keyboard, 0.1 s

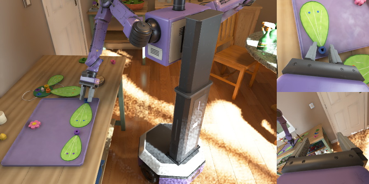R 313 515 1562, -99 7 10, 12 29 95, 94. L -299 698 921, -22 80 -56, -93 1 37, 39. Base. Camera 1507, -1 58 81, 100 1 0

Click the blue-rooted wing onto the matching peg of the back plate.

-
